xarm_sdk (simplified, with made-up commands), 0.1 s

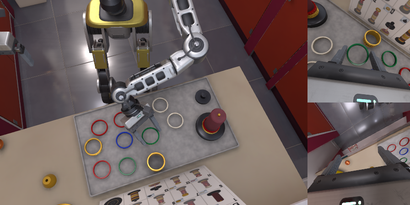R 361 -299 1091, 0 0 -100, 0 100 0, 110. L 561 144 884, 53 47 -71, 67 -74 0, 68. Base. Camera 794 137 1738, -39 2 -92, 4 100 1
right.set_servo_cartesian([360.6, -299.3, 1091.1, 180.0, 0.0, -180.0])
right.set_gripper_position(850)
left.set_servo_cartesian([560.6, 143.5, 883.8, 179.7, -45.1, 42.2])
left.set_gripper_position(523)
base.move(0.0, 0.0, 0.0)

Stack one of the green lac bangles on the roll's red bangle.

right.set_servo_cartesian([360.5, -299.0, 1091.3, 180.0, 0.0, -180.0])
left.set_servo_cartesian([553.1, 181.8, 909.8, 179.7, -45.1, 35.7])
left.set_gripper_position(486)
base.move(-0.2, -0.1, 0.0)
